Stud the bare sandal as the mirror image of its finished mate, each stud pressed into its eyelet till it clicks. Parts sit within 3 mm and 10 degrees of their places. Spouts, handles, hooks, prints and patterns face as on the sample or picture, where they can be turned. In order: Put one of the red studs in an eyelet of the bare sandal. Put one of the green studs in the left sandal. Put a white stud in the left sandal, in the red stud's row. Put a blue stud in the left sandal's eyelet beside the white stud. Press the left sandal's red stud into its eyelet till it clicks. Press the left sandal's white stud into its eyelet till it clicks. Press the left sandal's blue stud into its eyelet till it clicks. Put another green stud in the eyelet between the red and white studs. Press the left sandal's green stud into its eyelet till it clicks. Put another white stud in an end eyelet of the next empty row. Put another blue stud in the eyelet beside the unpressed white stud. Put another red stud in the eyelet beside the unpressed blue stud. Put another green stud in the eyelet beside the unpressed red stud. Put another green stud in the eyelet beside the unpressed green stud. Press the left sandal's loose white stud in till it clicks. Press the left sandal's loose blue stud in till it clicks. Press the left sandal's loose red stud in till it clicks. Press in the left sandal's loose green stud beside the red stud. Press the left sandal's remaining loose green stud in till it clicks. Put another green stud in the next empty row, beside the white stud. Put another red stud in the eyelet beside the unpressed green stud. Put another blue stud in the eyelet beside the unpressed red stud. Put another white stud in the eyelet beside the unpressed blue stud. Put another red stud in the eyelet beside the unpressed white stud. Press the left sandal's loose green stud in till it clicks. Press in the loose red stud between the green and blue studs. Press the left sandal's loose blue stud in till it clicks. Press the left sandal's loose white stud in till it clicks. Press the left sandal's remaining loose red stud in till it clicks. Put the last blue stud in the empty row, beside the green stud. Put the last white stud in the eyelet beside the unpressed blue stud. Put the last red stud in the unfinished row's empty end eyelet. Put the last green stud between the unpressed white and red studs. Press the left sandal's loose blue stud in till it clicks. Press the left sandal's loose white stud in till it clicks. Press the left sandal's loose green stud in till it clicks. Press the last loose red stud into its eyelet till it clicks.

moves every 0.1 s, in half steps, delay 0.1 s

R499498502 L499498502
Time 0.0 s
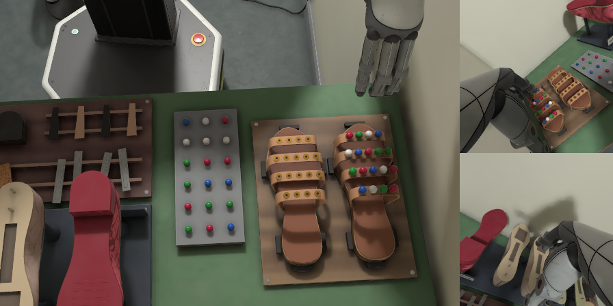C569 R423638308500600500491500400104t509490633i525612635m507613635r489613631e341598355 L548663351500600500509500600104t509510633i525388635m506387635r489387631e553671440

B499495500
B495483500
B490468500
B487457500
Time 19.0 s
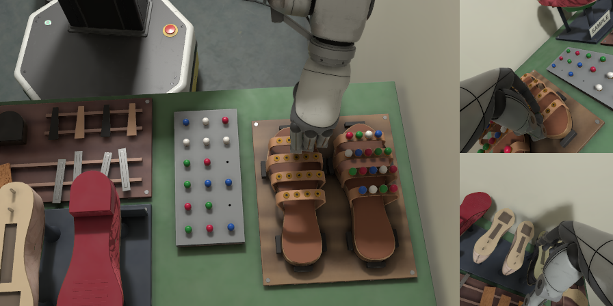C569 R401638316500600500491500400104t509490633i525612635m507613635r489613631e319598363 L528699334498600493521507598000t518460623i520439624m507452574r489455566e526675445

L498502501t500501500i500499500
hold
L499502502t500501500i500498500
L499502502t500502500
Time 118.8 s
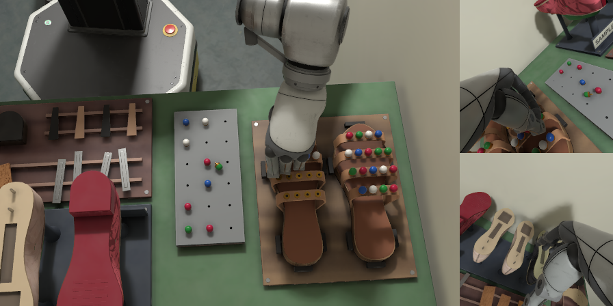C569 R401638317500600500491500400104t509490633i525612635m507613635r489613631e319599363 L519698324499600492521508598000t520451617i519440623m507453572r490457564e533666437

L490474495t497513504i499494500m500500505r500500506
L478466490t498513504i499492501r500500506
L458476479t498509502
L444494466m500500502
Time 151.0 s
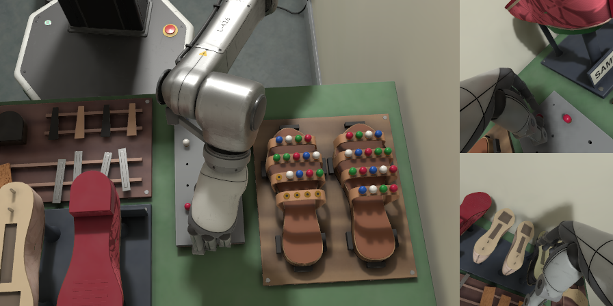C569 R401638316500600500491500400104t509490633i525612635m507613635r489613631e319598363 L491710299499600493521507598004t517463622i518434624m507453580r489457571e515675412

L499500502t501495500i501505500
L499498502t501495500i501505500
Lt500500499i500505500
Lt500498499i500501499
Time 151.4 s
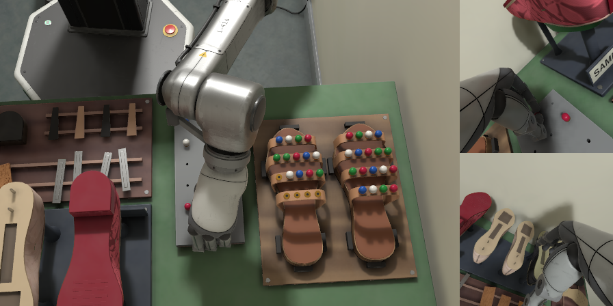C569 R401638317500600500491500400104t509490633i525612635m507613635r489613631e319598363 L491710299499600493521507598000t518460623i519439624m507453580r489457571e515675412

Lt500495498i500504497m500500498r500500498
Lm500500496r500500497
Li500503499r500500497
L499492502m500500497r500500497
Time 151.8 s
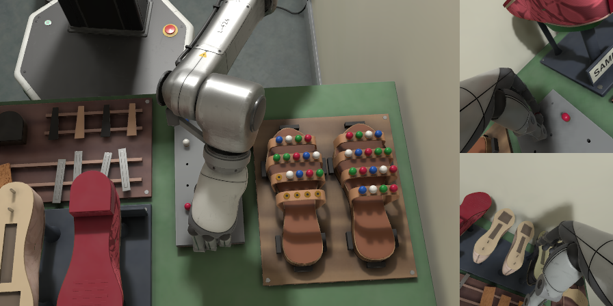C569 R401638316500600500491500400104t509490633i525612635m507613635r489613631e319598363 L491710299499600493521507598000t518460622i519439624m507453577r489456569e515675412

L499484502t500496499m500500497r500500497
L504474505r500499497
L513468511m500499498
L526464519
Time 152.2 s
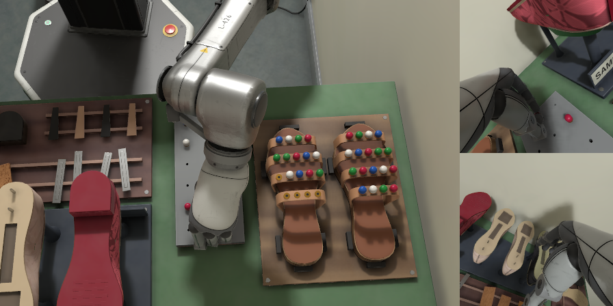C569 R401638316500600500491500400104t509490633i525612635m507613635r489613631e319598363 L492707300499600493521507598000t518460623i519439624m507453574r489456565e516674412

L541460528
L552456535
L559454539
L562454542
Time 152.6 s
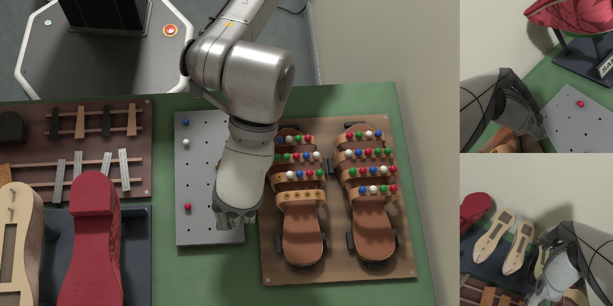C569 R401638316500600500491500400104t509490633i525612635m507613635r489613631e319598363 L502699306499600493521507598000t518460623i519439624m507452573r489455565e523670417

L565456544e537474535
L557466540
L546478530
L531488522
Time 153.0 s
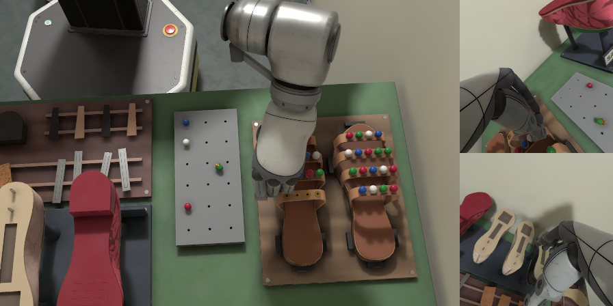C569 R401638317500600500491500400104t509490633i525612635m507613635r489613631e319598363 L515691314499600493521507598000t518460623i519439624m507452573r489455565e531665426

L516496512
L504498505
hold
hold
L499508502
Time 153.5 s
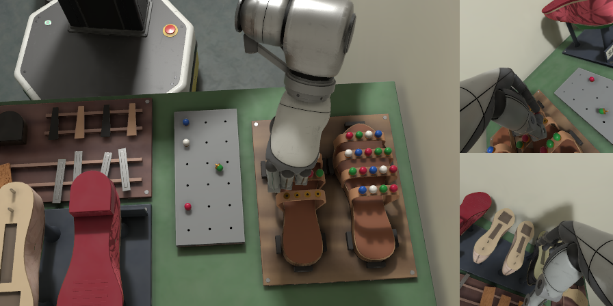C569 R401638316500600500491500400104t509490633i525612635m507613635r489613631e319598363 L518690316499600493521507598000t518460623i519439624m507452573r489455565e534663429

L499516504
L499516504
L499510502
L497508503
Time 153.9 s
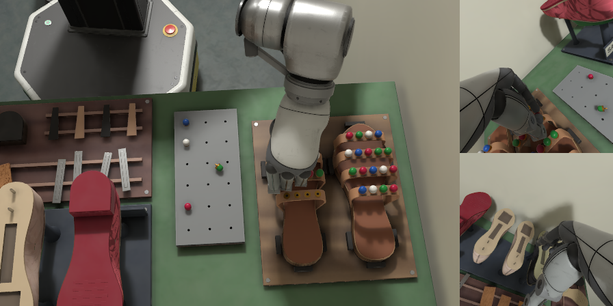C569 R401638316500600500491500400104t509490633i525612635m507613635r489613631e319598363 L519693316499600493521507598000t518460623i519439624m507452573r489455565e533664429

L497504503
hold
L498498501
hold
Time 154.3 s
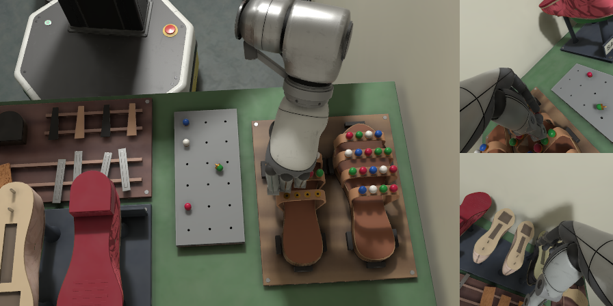C569 R401638316500600500491500400104t509490633i525612635m507613635r489613631e319598363 L518695316499600493521507598000t518460623i519439624m507452573r489455565e533665430

L499498502
Lt500497499i501502499
Lt500499500i500501500
Lt500501500i500499500
hold
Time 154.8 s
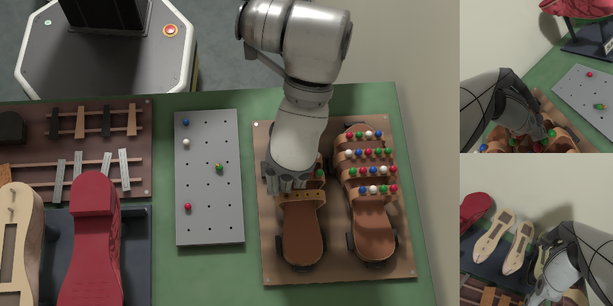C569 R401638316500600500491500400104t509490633i525612635m507613635r489613631e319598363 L518695316499600493521507598000t518460623i519439624m507452573r489455565e533665430

Lt500502500i500499500
Li500498500
Li500499500m500500502r500501502
L499490502t500501500i500498500m500501504r500501504
L501482502t501497500i500503500m500501507r500501506
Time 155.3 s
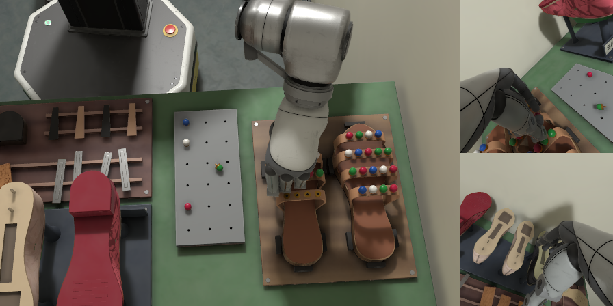C569 R401638316500600500491500400104t509490633i525612635m507613635r489613631e319598363 L518695316499600493521507598001t518461623i519437624m507452574r489456565e533665430

L513478502t501494500i500506500
L530480502
L554488501t501495499i501506499
L569494501t501496498i501504498m500499500
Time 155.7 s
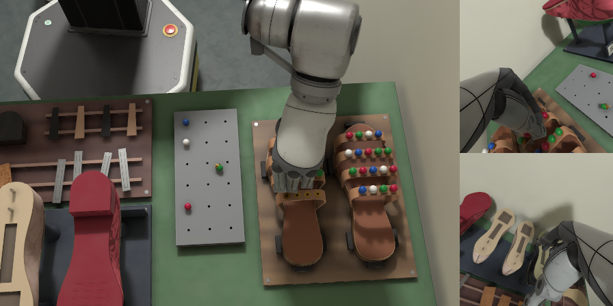C569 R401638316500600500491500400104t509490633i525612635m507613635r489613631e319598363 L522691316499600493521507598000t518457623i519441625m507454580r489457571e535662430

L559502502t501493497i501507496m500500497r500500498
L538506502t501494498i501505497r500500497
L517506501t500497499i500503499m500500496r500500497
L502506501t500497499m500500497r500500497
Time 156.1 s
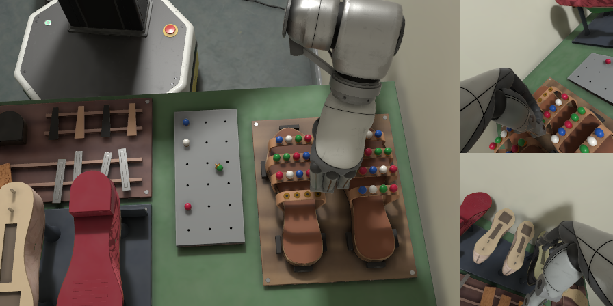C569 R401638316500600500491500400104t509490633i525612635m507613635r489613631e319598363 L534692316498600493521507598000t519455622i519443624m507453578r489457570e537658430

L499510502t500498499m500500497r500499497
L499516502i501503498m500500497
L499530504
L499544504t501497500m500500499
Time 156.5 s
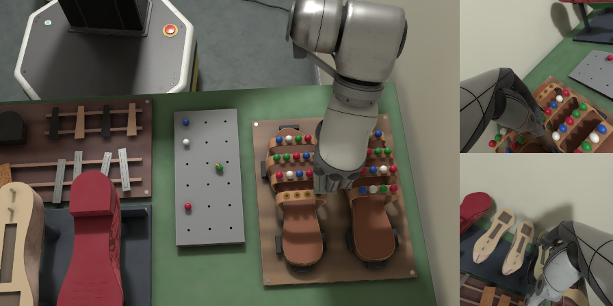C569 R401638317500600500491500400104t509490633i525612635m507613635r489613631e319598363 L535694316499600493521507598000t519455621i519443624m507453574r489456566e537659430

L499544504t501495500i501506497m500500499r500499499
Li501508497m500499498r500499497
Lt500495501i501509496m500500497
Lm500500497r500499497
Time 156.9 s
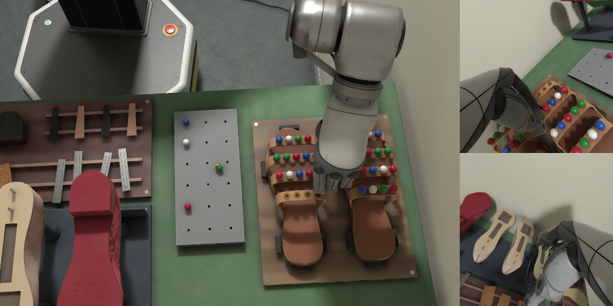C569 R401638317500600500491500400104t509490633i525612635m507613635r489613631e319598363 L535695316499600492521508597000t519453618i520441624m507453573r489455565e536660430

L498534501t501495501m500500498
L498510501t500497502i501506498m500500501r500500501
L496488499t498507505i500500501m499500510r500503510
L489480499t499504504
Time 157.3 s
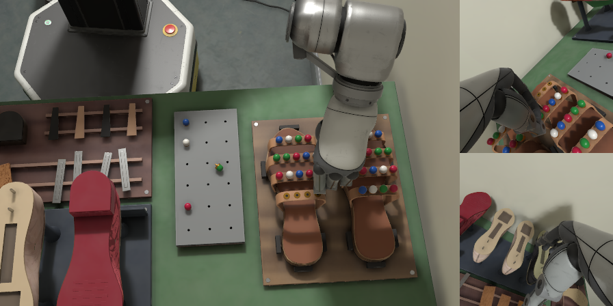C569 R401638317500600500491500400104t509490633i525612635m507613635r489613631e319599363 L535695316499600493521507598000t519453618i519441624m507453570r489454562e537659430

L482480501t500500503i500499500
L478488504r500500502
L478500504t500498499i501505498r500499500
L486510502t500496498i501509497m500500498r500499497
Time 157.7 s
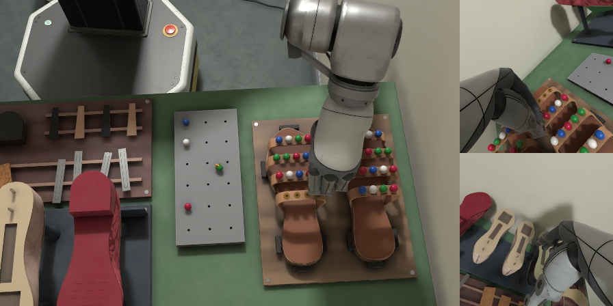C569 R401638316500600500491500400104t509490633i525612635m507613635r489613631e318598363 L532692316499600493521507598000t519456623i519440624m506453579r489457572e537659430

L496518501t501494496i502511495m500500496r500500497
L499530504t500493497r500500497
L499544504t500493498m500500497r500500497
L499544504t500497500i500505498m500500497r500500497
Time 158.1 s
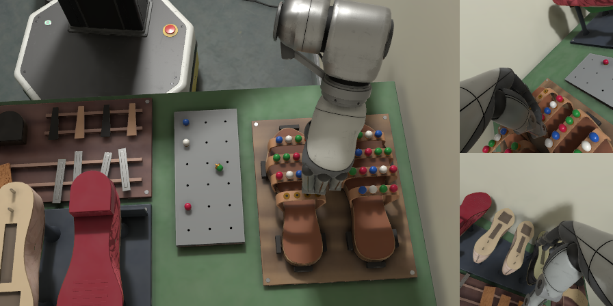C569 R401638317500600500491500400104t509490633i525612635m507613635r489613631e319598363 L531694316499600492521508598000t519455620i520444623m506453576r489457569e536660430

L499542504t500497501m500500497r500500497
Lm500500497r500499497
hold
L499536504t500496501r500499499
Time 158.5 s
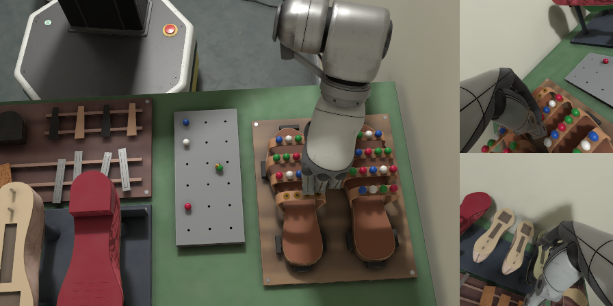C569 R400638317500600500491500400104t509490633i525612635m507613635r489613631e319598363 L531694316499600491521509597000t519456619i520443622m507453573r489456565e536661430

L499514502t500499501i500502500m500500502r500500502
L499490502t499506504i500497502m500500508r500501507
L490482501t499502503
L482482503t500500502r500501505
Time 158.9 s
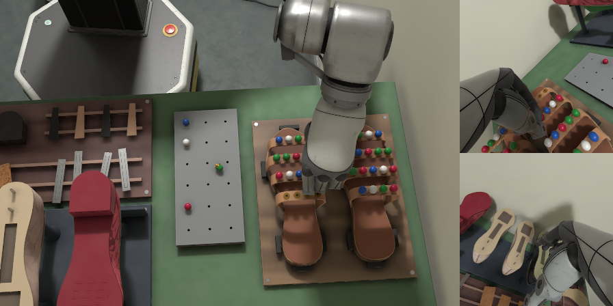C569 R401638316500600500491500400104t509490633i525612635m507613635r489613631e319599363 L531694316499600493521507598000t519457620i520443623m507453574r489456566e536660430

L478490504t500496501
L480502504t501496500m500500501
L488510501t500499500i500503499
L496518501t500496498i500507497m500500498r500500498
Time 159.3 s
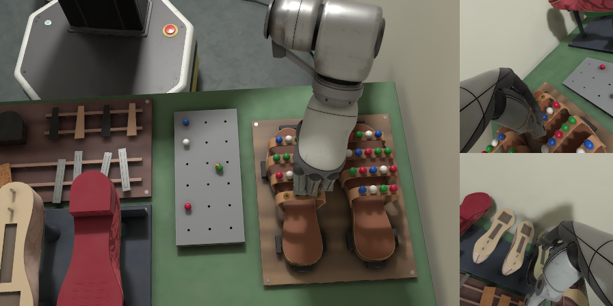C569 R401638317500600500491500400104t509490633i525612635m507613635r489613631e318598363 L527693316499600493521507598000t519456623i520440624m507453580r489457571e536660430

L499530502t500494498i501510496m500500496r500500497
L500542506t500494498r500500497
L499544504t500495500m500500497r500500497
Lt500496501m500500497r500500497
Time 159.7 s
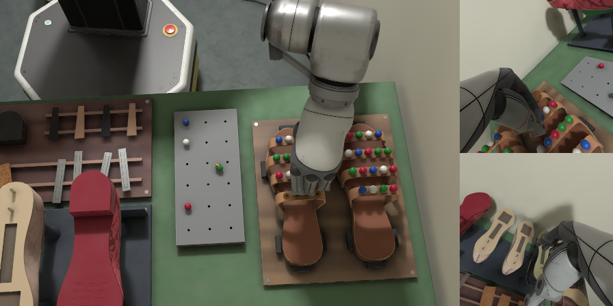C569 R401637317500600500491500400104t509490633i525612635m507613635r489613631e319598363 L527694316499600492521508597000t519454619i519442623m507453577r489457569e535661430

Lt500496501m500500497r500500497
Lt500496501m500500497r500500497
L499534502t500496500
L499512502t500498502i501505498m500501500r500499500
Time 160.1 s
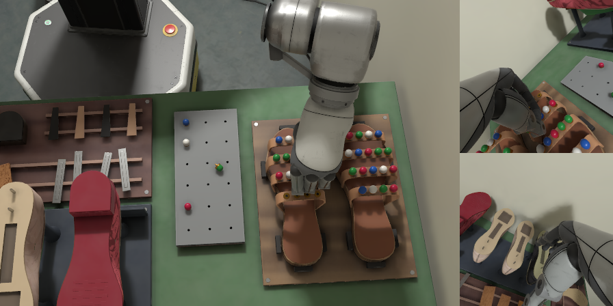C569 R401638317500600500491500400104t509490633i525612635m507613635r489613631e319598363 L527695316499600492521508597000t519454618i519442623m507453573r489457565e535662430

L496488501t499507505i500499501m500500508r500500507
L490480501t499504504
L484482503t500500502i500499500e494506493
L481490506e490510495
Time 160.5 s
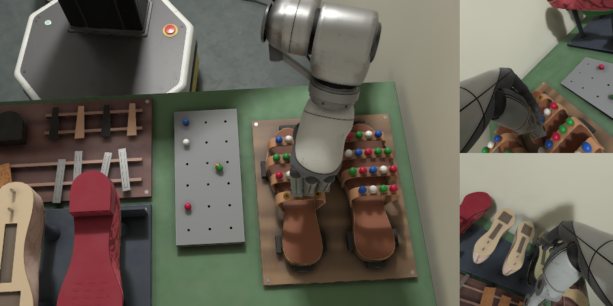C569 R401639316500600501491501400104t509490633i525612635m507613635r489613631e319598363 L526693315499600493521507598000t518458622i520442624m507454578r489457570e536661429

L480500504t501496501
L488510501t500499500i500504499m500500499
L494518500t500496498i501507497m500500497r500500497
L499530502t501494497i502510496m500500496
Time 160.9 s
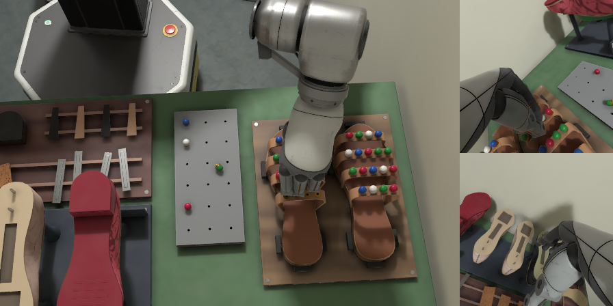C569 R401638317500600500491500400104t509490633i525612635m507613635r489613631e319598363 L523693315499600493521507598000t519455622i519441624m507453580r489457571e534662429

L500544506t500494498m500500496r500500497
L500544506t500495500i501508497m500500497r500500497
Lt500498501i500506498m500500497r500500497
Lm500500497r500500497
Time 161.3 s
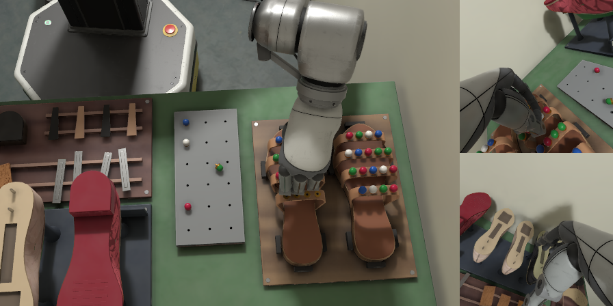C569 R400637317500600500491500400104t509490633i525612635m507613635r489613631e319598363 L523695316499600491521509597000t519454618i520442624m507453575r489457568e533663429

Lt499497502i501508497m500500497r500499497
L499534502t500496501
L499510502t500499502i501505498m500500501r500500501
L496488501t498508505i500500501m499500508r500501508
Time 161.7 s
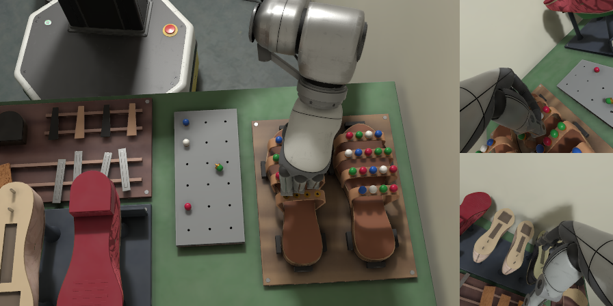C569 R401638317500600500491500400104t509490633i525612635m507613635r489613631e319599363 L523695315499600492521508598000t519454618i519442623m507453572r489456564e533663429

L490482501t499504504
L484482503t500501503i500499500r500500505
L480490504
L480502504t501496500m500500501
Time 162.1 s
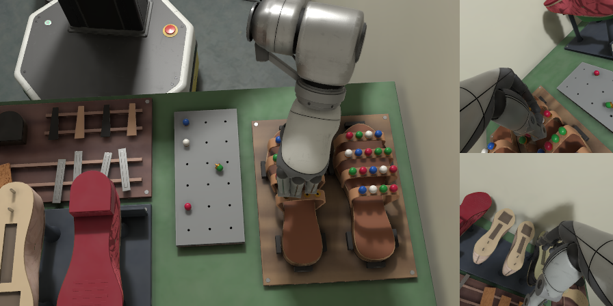C569 R401638316500600500491500400104t509490633i525612635m507613635r489613631e319598363 L522693315499600493521507598000t518458622i519442624m506453579r489457571e534662429

L488512501t500498499i500504499
L496518501t500496498i501507497m500500498r500500498
L499530502t500494498i501510496m500500496r500500497
L499542504t500494499r500500497
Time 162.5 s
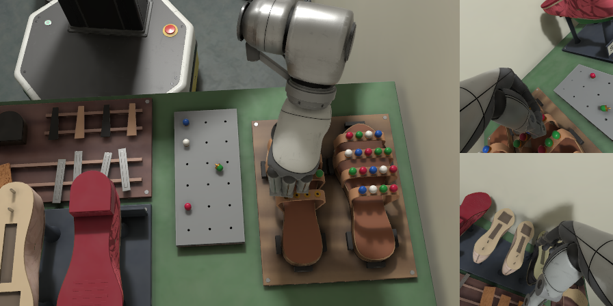C569 R401638317500600500491500400104t509490633i525612635m507613635r489613631e319598363 L519694315499600493521507598000t519456621i519443624m506453580r489457571e533664429

L499544504t500497500i501505498m500500497r500500497
Lt500497501m500500497r500500497
Lt500497501m500500497r500500497
Lm500500497r500499498
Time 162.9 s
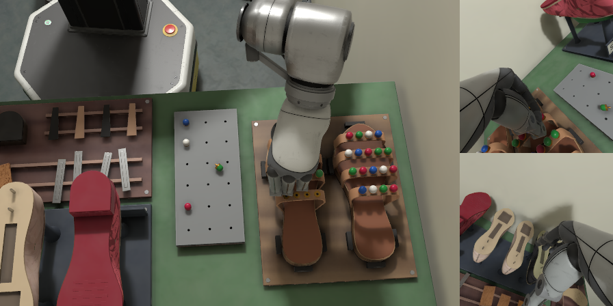C569 R400638317500600500491500400104t509490633i525612635m507613635r489613631e319598363 L519695315499600491521509597000t519456619i520443622m507453575r489456567e532664429

L499536504t500496501
L499514502t500499501i500502500m500500501r500500501
L497490503t499503502i499497501m500500502r500501504
L484484511t498509503i498490501r500501506
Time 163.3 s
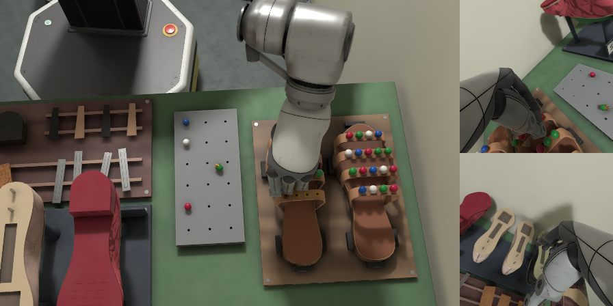C569 R401638317500600500491500400104t509490633i525612635m507613635r489613631e319599363 L519695315499600492521508598000t519456619i520443623m507453573r489456565e533664428

L471482523t498510503m500502504
L454492542t499507501m500501504r500500503
L440504553
L433518557i500499500m500499502
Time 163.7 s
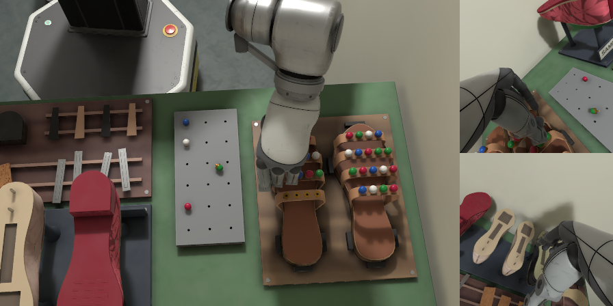C569 R401638316500600500491500400104t509490633i525612635m507613635r489613631e319598363 L514693319499600493521507598005t517465622i518433624m507455577r489457571e533665432

L431524557m500499502
L427528558e469542538
L425528559m500499502
L425528559
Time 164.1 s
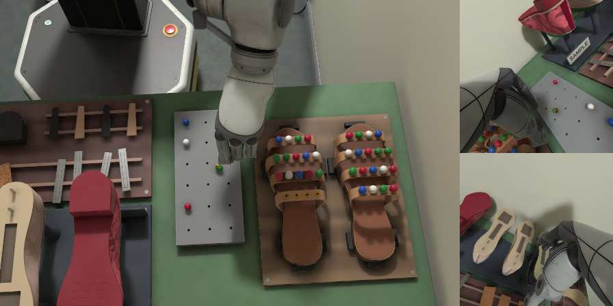C569 R401638316500600500491500400104t509490633i525612635m507613635r489613631e319598363 L499698332499600493520507598007t517466622i518432624m507454579r489457571e528673441

L431528557
L443524548
L458518535
L477510521
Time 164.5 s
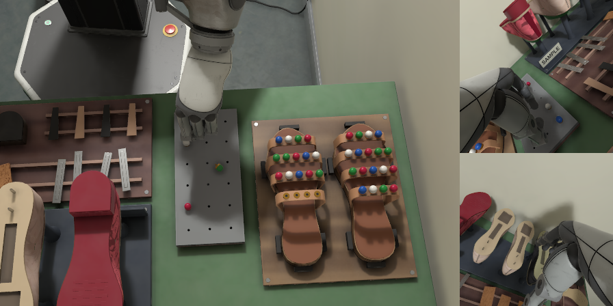C569 R401638317500600500491500400104t509490633i525612635m507613635r489613631e319598363 L485703343499600492520508598007t517466622i518432624m507453580r489457571e521680450

L488504510
hold
hold
hold
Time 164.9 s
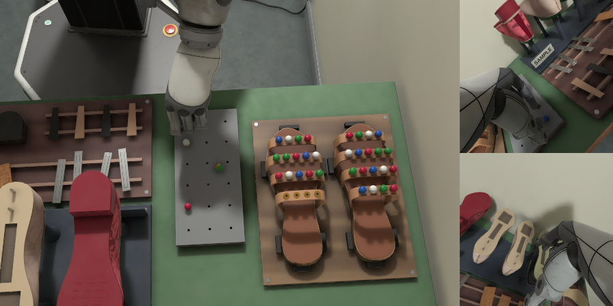C569 R401638316500600500491500400104t509490633i525612635m507613635r489613631e319598363 L482705346499600493521507598007t517466622i518432624m507453580r489457571e520682452

L495512504
L489524505t500499500i500502500
L491524505t501496501i501505500
L494516502
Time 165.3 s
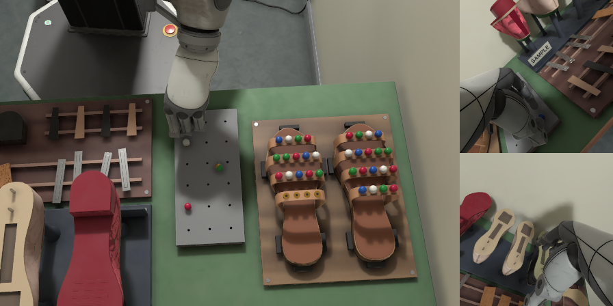C569 R401638316500600500491500400104t509490633i525612635m507613635r489613631e319598363 L480709346499600493521507598007t517466622i518433624m507453580r489457571e518683453

L498508501t501496500i501505500
Lt501494500i500505500
L499500502t501494500i500505500
Lt501495500i500505500
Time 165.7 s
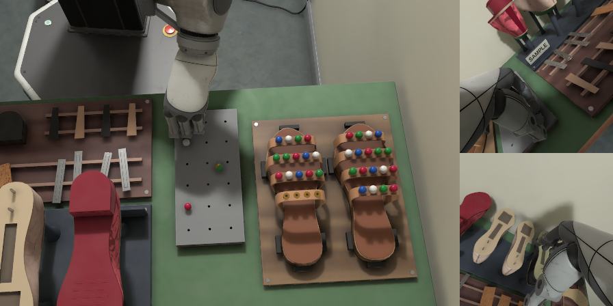C569 R401638316500600500491500400104t509490633i525612635m507613635r489613631e319598363 L480710346499600493521507598000t518460623i519439624m507453580r489457571e517684453

Lt500498498i500503498m500500499
Lt500495497i501506496m500500497r500500497
L499498502t500495497i501505496m500500496
L499488502i501505498r500500497
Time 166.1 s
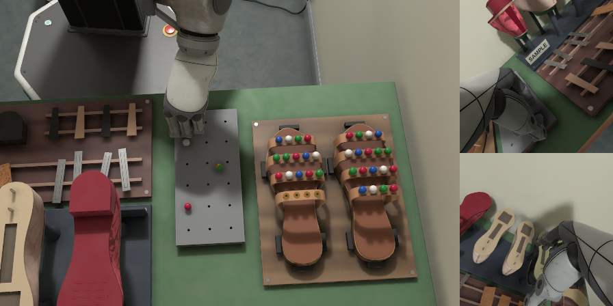C569 R401638316500600500491500400104t509490633i525612635m507613635r489613631e319598363 L480710346499600493521507598000t518460622i519439624m507453579r489457570e517684453

L502478501m500500497r500500497
L512472492t500495499i500504499m500500497r500500497
L525470480m500500497r500499498
L544466466r500499498
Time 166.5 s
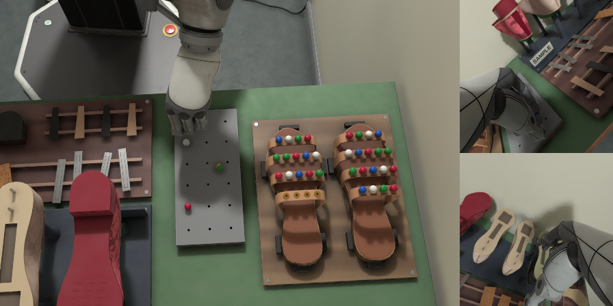C569 R401638317500600500491500400104t509490633i525612635m507613635r489613631e319598363 L482706345499600493521507598000t518460623i519440624m507453575r489457566e519682452

L561460458r500499499
L571456450
L576454447
L580456444
